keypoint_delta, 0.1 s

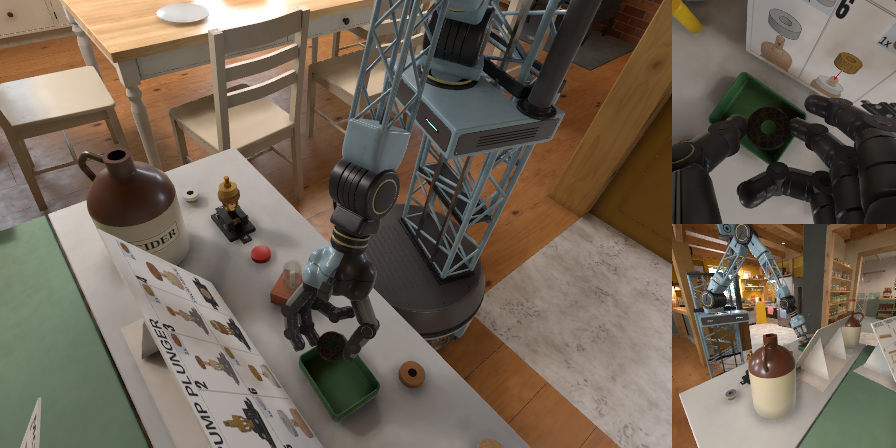R 24 662 366, -17 89 -42, -92 1 40, 43, tips 0 -52 176, 30 30 178, 0 14 179, -30 -25 119. Camera 767, 5 72 69, 100 -7 0

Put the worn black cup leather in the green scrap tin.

R512514475494503509519502492t500512499i500500500m500485494r500500500
